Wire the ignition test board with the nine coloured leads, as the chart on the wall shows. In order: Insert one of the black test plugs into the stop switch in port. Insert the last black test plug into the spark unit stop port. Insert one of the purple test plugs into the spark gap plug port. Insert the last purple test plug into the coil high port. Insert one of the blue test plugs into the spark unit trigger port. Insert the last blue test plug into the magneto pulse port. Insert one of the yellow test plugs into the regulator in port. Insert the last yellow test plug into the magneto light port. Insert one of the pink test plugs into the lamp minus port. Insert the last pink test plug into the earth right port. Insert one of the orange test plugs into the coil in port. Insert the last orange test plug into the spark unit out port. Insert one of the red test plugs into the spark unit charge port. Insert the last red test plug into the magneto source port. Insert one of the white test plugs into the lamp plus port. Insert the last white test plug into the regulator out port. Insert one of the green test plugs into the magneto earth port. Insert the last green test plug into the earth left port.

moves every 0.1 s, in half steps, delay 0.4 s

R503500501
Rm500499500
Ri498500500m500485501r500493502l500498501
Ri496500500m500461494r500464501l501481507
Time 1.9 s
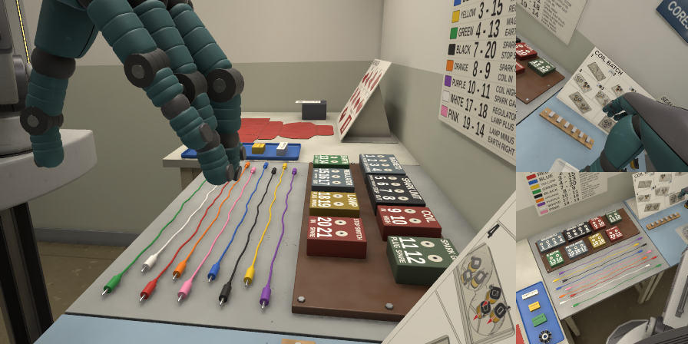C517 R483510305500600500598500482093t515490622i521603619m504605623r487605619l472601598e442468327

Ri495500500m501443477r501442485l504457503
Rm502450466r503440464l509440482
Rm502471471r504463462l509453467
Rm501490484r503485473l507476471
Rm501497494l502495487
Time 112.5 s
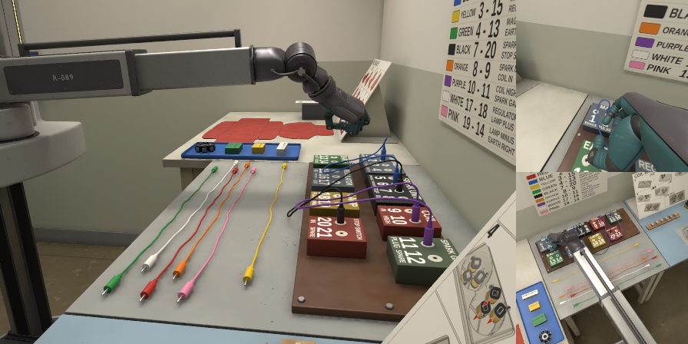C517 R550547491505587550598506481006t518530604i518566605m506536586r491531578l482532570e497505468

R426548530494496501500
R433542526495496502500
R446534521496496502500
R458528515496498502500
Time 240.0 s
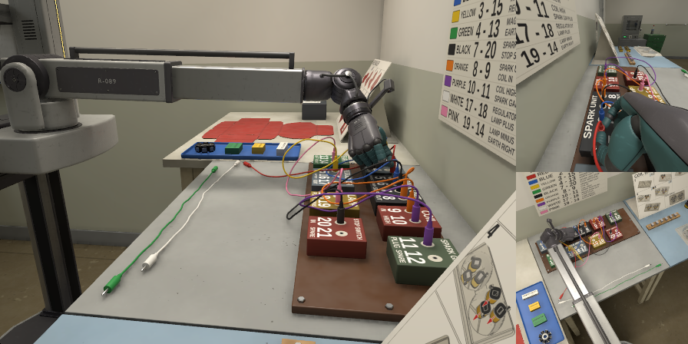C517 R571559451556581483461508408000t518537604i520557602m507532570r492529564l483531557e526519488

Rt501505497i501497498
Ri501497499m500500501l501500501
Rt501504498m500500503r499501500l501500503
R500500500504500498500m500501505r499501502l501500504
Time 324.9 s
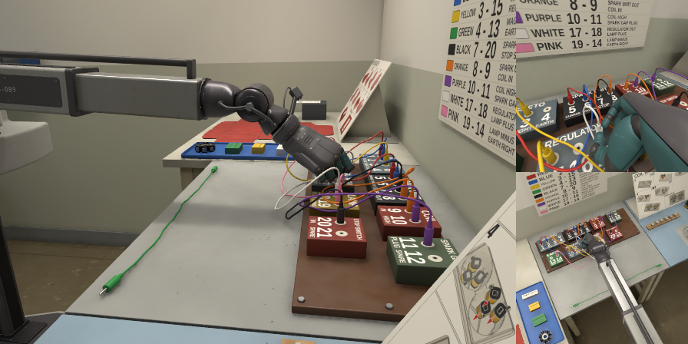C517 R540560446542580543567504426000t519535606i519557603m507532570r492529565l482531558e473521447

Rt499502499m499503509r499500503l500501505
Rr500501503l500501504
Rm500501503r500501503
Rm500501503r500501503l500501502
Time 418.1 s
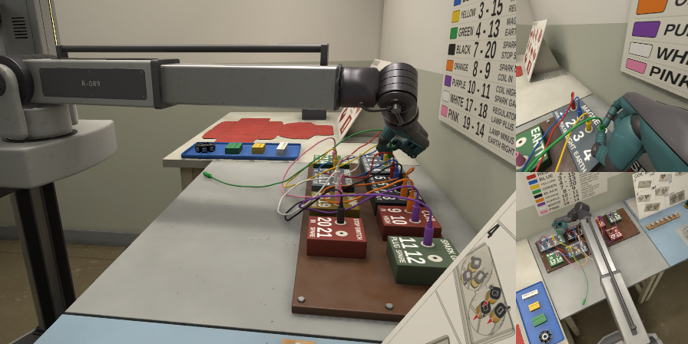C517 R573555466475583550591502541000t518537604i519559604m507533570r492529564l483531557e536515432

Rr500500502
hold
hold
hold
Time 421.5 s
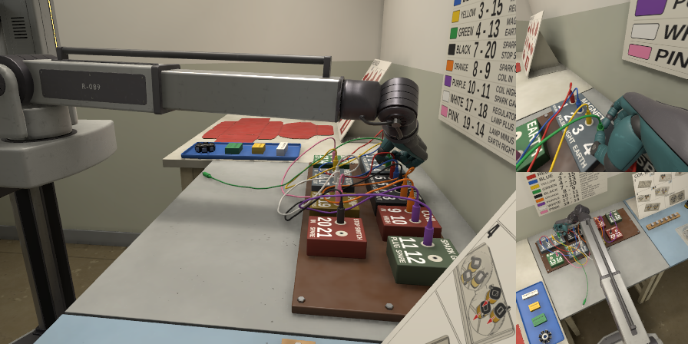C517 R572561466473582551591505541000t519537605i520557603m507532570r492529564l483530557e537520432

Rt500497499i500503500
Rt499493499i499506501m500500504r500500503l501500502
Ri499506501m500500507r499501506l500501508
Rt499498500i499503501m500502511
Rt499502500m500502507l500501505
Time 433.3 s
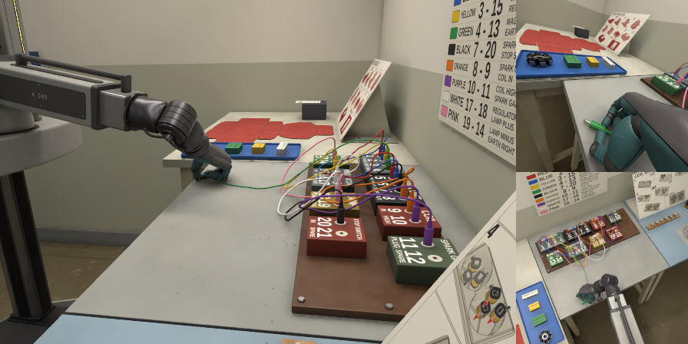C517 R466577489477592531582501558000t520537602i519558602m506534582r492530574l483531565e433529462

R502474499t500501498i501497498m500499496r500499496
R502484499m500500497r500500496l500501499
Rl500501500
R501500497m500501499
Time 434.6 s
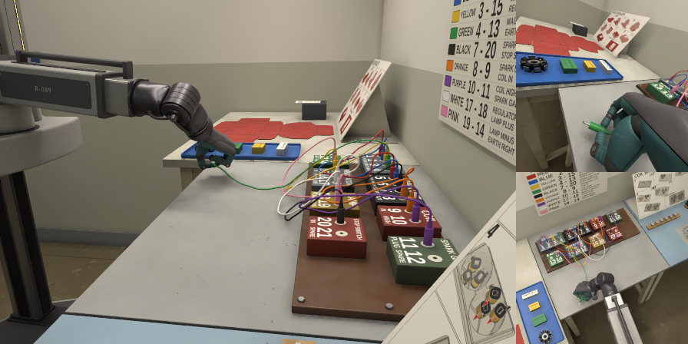C517 R470570491480595523583503556000t519536603i520558603m507533573r492529566l483531558e434521466

R567484511463512486500t500505497i501493496m500500498r500500497
R568482509463510486500t500506496
R567480507465510485500i501492496
R568482504463512486500t500508495i502491495
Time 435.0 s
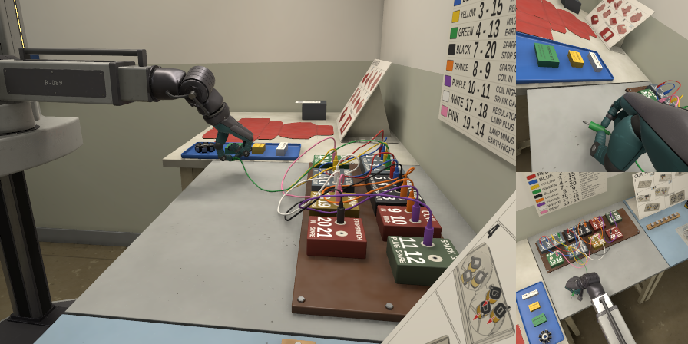C517 R483566495490599501588509548000t519537603i520558604m507533572r492529565l483531558e440515479

R567482502464512488500
R569482501464510488500
R568482500465510485500
R568482500463512486500
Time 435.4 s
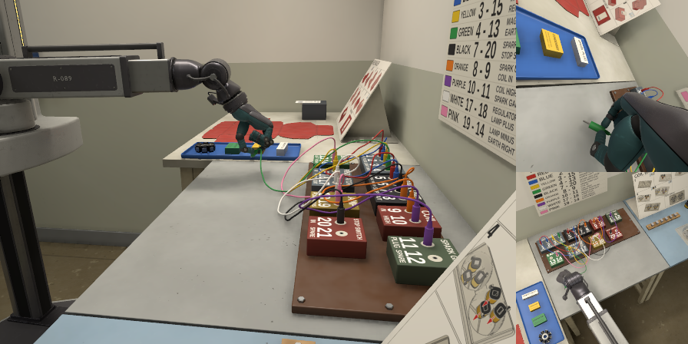C517 R498562496499597475592511537000t519537603i519558603m507533570r492529564l483531557e448511493

R568482500464510488500
R568482500464510488500
R566484496463510486500
R568486495463512486500
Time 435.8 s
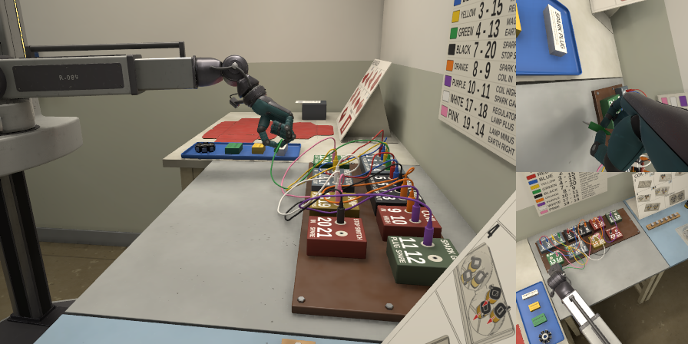C517 R513558496504587450596510526000t519537604i520557603m507533570r492529564l483531557e459510506

R568486495464512488500
R568486495464510488500
R566486494464510488500
R557492494468508488500
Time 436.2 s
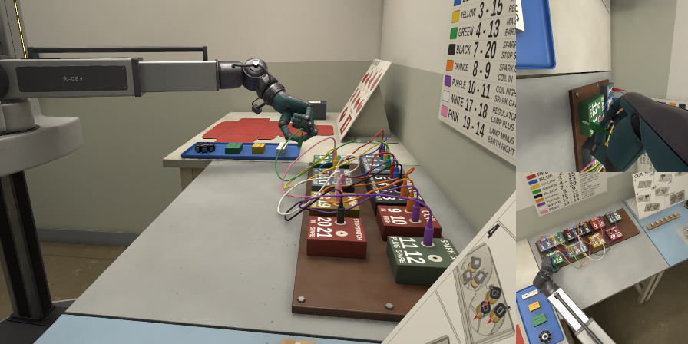C517 R527553495506570429599507515000t519537604i520557603m507533570r492529564l483531557e471513518

R546502494473506490500
R526518495482504495500
R512526497
R504520498t501507495i501493496
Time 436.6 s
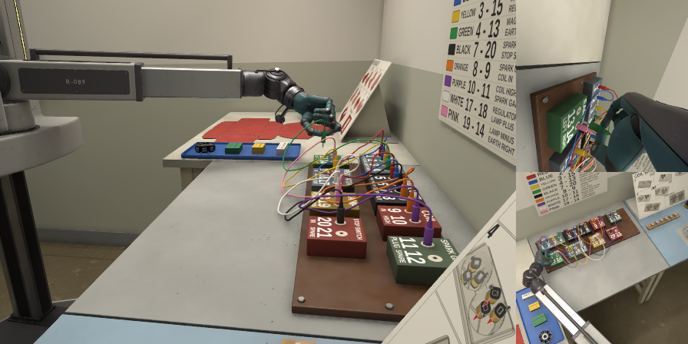C517 R542549494505549413600501506000t519537604i520557603m507533570r492529564l483531557e485520527

Rt500505497i500495498m500500499
Rt500504497i500496498m500500501
Rr500500499l501500502
Rm500500502
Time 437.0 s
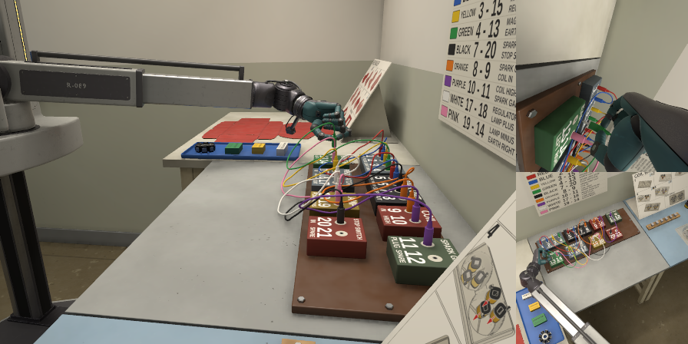C517 R547552494504539408600498503000t519537604i520557603m507533570r492529564l483531557e492528531

hold
R498502496495500504500
R498506495493500508500
R500508496
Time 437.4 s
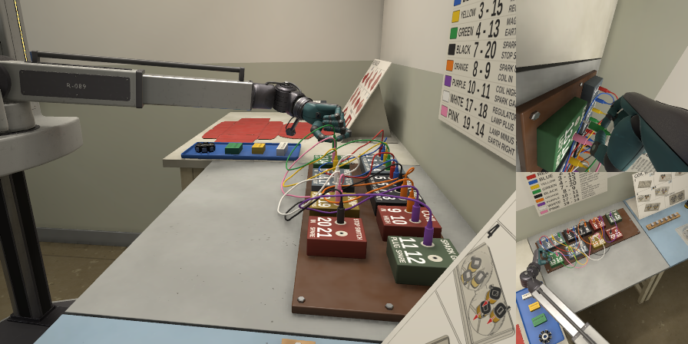C517 R547553494504539408600498504000t519537604i519558604m507533571r492529564l483531557e492529531

R500510496
R499510498
R499510498
hold
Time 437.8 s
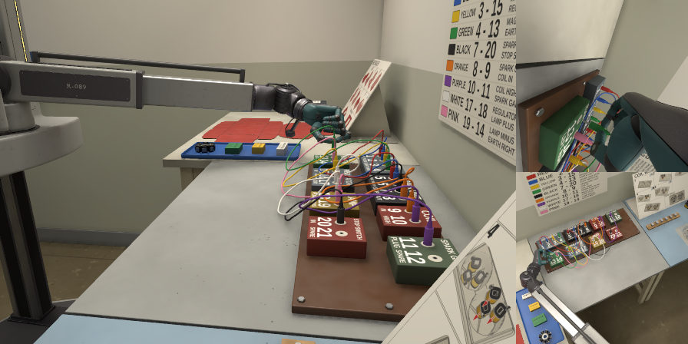C517 R547553493503536407600501504000t519537604i519558604m507533572r492529565l483531557e493529531

hold
hold
hold
hold
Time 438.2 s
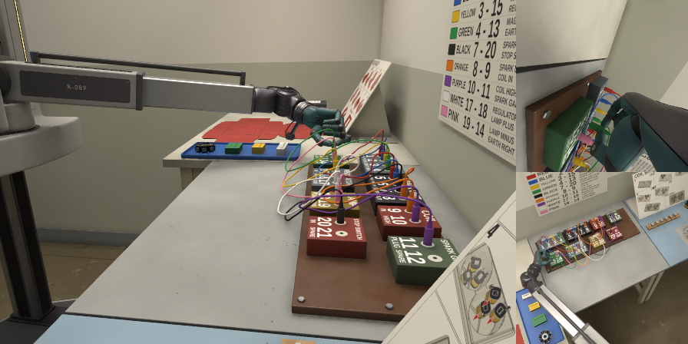C517 R547555493503536407600501504000t519537603i519558604m507533572r492529565l483531557e493531531

R499502498
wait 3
R502500499499500503500t500506497i501493496m500500501r499501500l500500502
Rt501509495i502490494r499501499
R502504499m500500499l501500501
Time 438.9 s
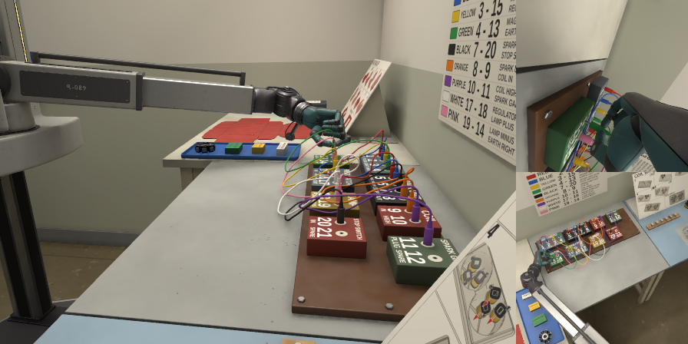C517 R546556493503536407600501504000t519537603i519558604m507533572r492529565l483531557e493532531

R502508499t501510494r500500498l501500500
R501510497t501512493i501488493m500500498l501500499
R501512497t502514491i501487492r500500498
Rt502516489i502486491
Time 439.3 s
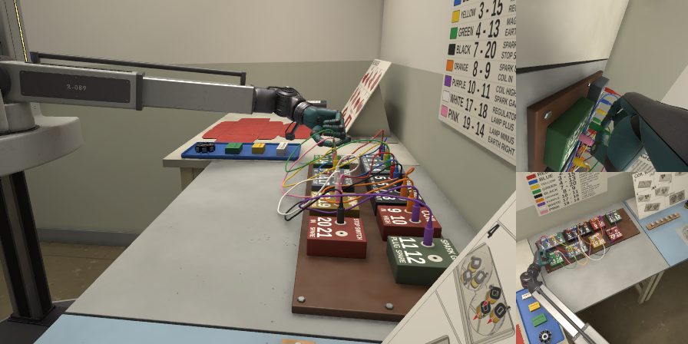C517 R547556493503536407600502504000t519537604i520558604m507533572r492529565l483531558e493531531

Rt503519487i503485490
Rt503521484i504484488
Ri504483487
hold
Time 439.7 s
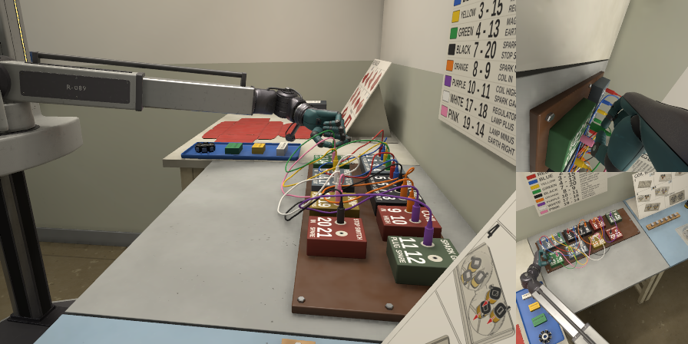C517 R547557493503536407600502504000t518537604i519556603m507533571r492529564l483531557e493533531

R500508496505500502500t504521483
R501514493511500504500
R501518493
R502520495
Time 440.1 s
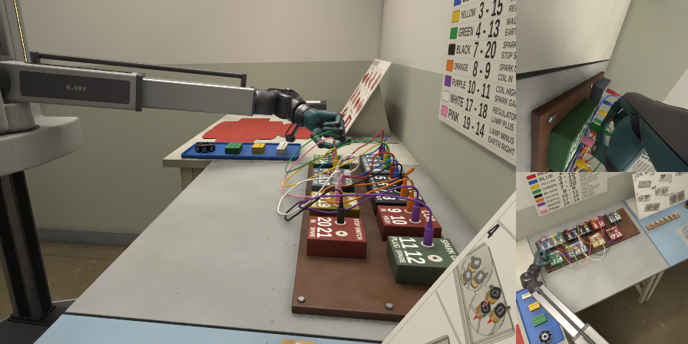C517 R547557493503536407600502504000t518537604i519556603m507533570r492529564l483531557e493533531

R502520495
hold
hold
R500508496t504519485i504485490m500500499
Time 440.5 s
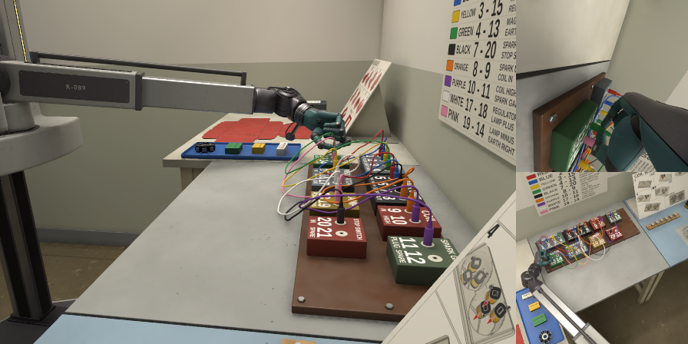C517 R547558493502540408600503504000t518538604i519556603m507533570r492529564l483531557e494532530

R498504496t504517486i503486491
R498500496t504516487i503487492
R498494496t503516488i502488493
Rt502515488
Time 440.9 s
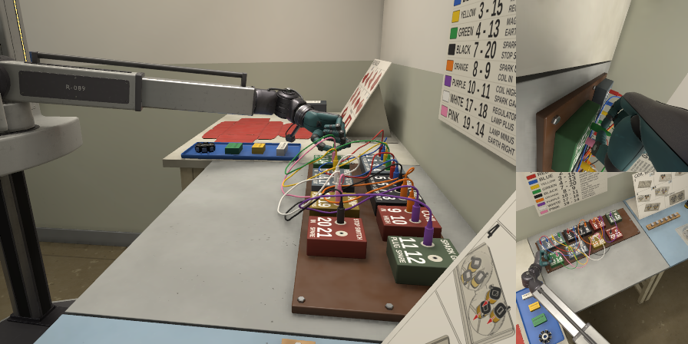C517 R547559493502540409600503504000t518538604i519556603m507533570r492529564l483531557e494533530

Ri502489494
R499498498t501514489
hold
Rt501511492i502492496
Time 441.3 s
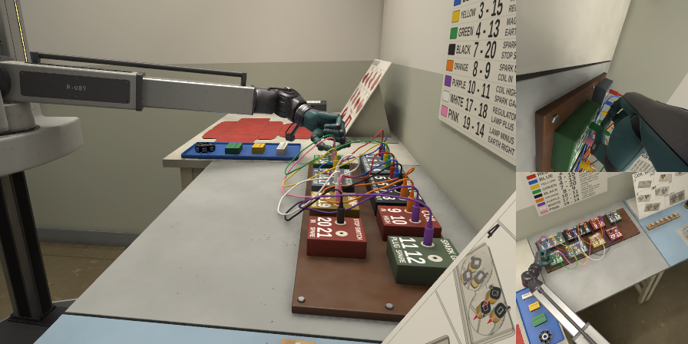C517 R547559493502540409600504504000t520538604i520557603m507533570r492529564l483531557e493532530

R499500498t501504498i501497499
Rt500499500i500501500r500499500l499500500
Rr500500499l501500500
R498502496t500499500r500501500l501500500
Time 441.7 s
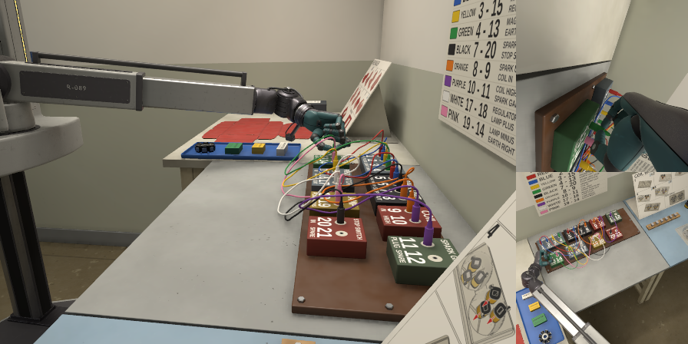C517 R547559493502540408600504504000t520538604i519557603m507532570r492529564l483531557e493532530

Rt500499500i500501500r500501500l501500500
Rt500496500i500502501
Rt500494501i499507501m500500505r499500503l500500504
Rt499495500i498508502m500501511r499501505l500500508
Rt498497500i498506501m499502511r499501509l500500506
R500496500t498500499i499501500m499503510r500501505l500502509
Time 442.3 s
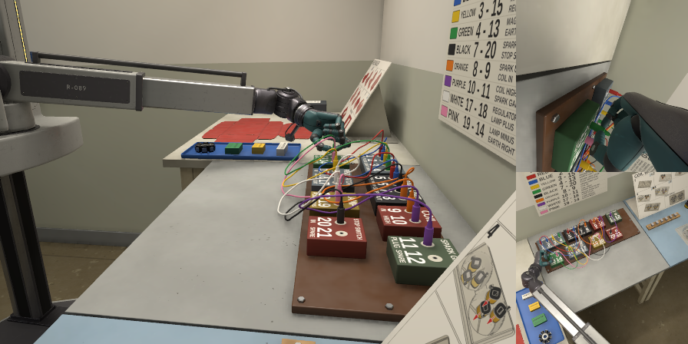C517 R546559493502540408600504504000t520536604i519559604m507533570r492530564l483531556e493532530

R494476505t499497500i500502500m500501503r500501503
R485454511t499495501i499503500m500501503r500501503l500501505
R480432514502502499500t500495501i500503500m500501503l500501503
R477422513504502500500t500497500r500500502
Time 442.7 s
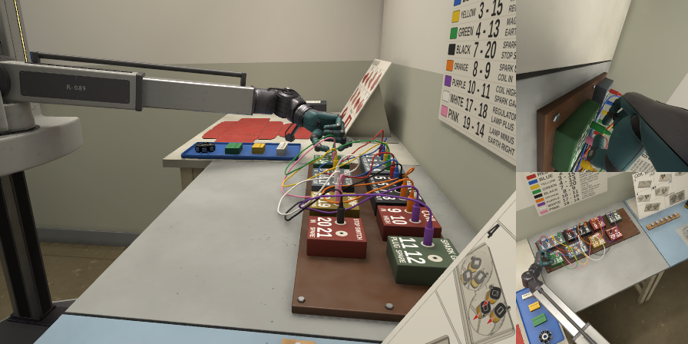C517 R546559493502540408600504504005t519530605i518567605m507533579r492530571l482530562e493532530

R462436504513502499500t500499499i500501500m500501503r500500502l500501502
R443456495522504499500
R427472489530506497500
R420482488536506497500
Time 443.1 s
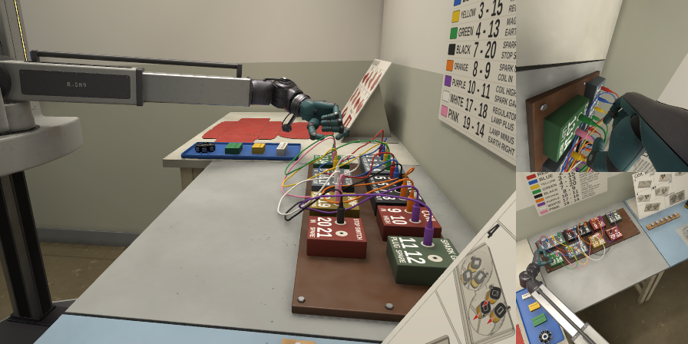C517 R544550495502541409600503503011t518526605i517569605m506535584r492531576l482532569e491524532

R417488487538506496500
R415488486538508496500
R416490486536508497500
R420492488536506497500
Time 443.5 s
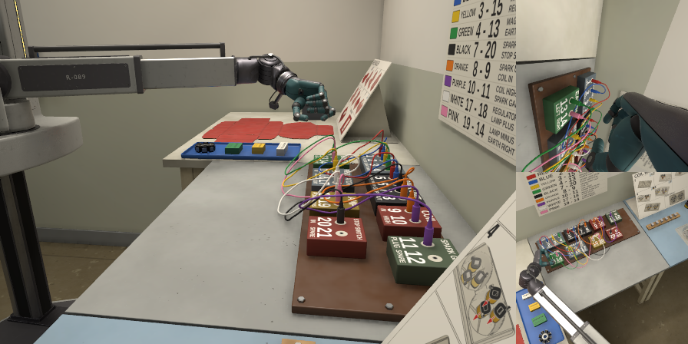C517 R532540495500554416600502502013t518525604i517570605m506536587r492532578l482532570e479510529

R424492488534506498500
R433492489530506499500
R449492490523504498500
R465496492515504500500
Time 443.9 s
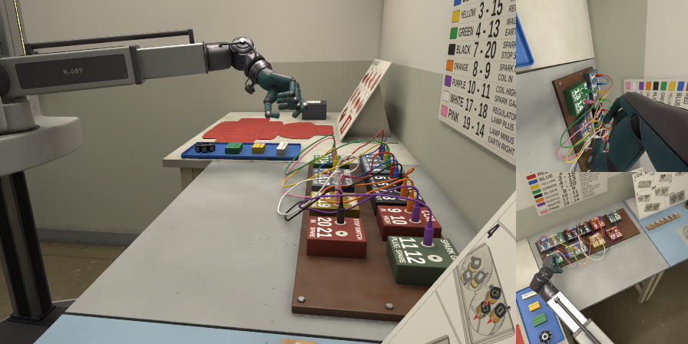C517 R513538493499575434600499498013t518525604i517570606m506536587r492532578l482533570e461501519

R482498495509502500500
R495500498
hold
hold
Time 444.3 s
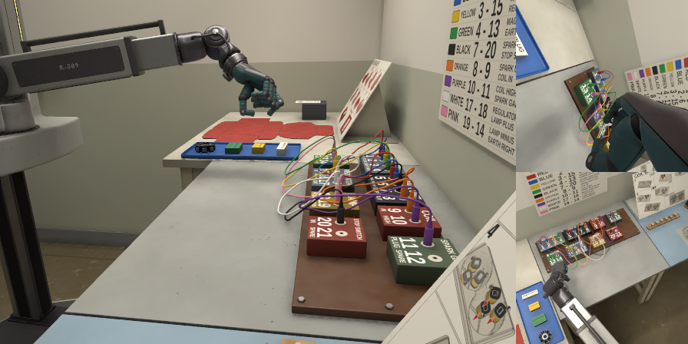C517 R499537492499588452600498494013t518525604i517570606m506536587r492532578l482533570e447496511

hold
hold
hold
hold
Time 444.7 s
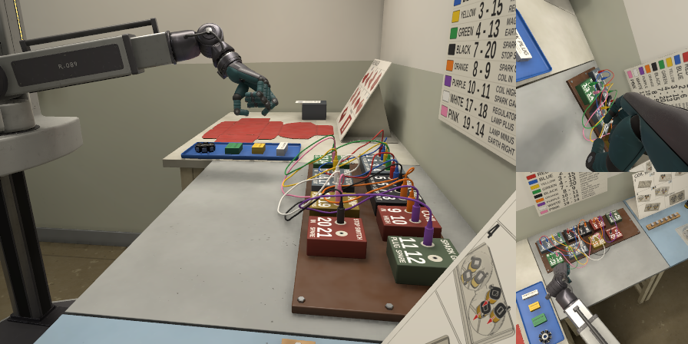C517 R496537492499589455600498493013t518525604i517570606m506536587r492532578l482533570e444495509

hold
hold
hold
hold
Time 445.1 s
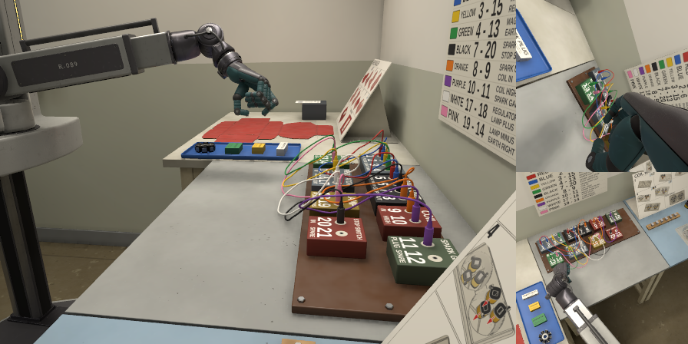C517 R496537492499589455600498493013t518525604i517570606m506536587r492532578l482533570e444495509

hold
hold
hold
hold
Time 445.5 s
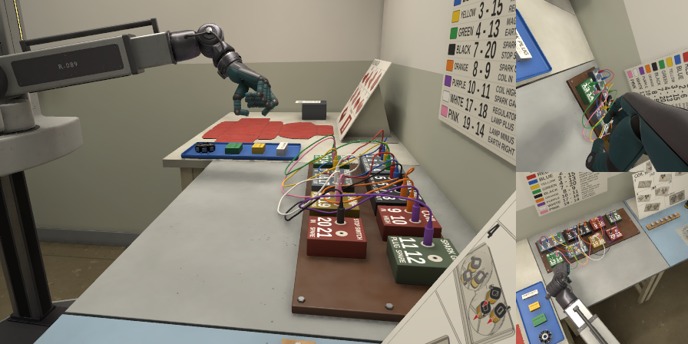C517 R496537492499589455600498493013t518525604i517570606m506536587r492532578l482533570e444495509

done
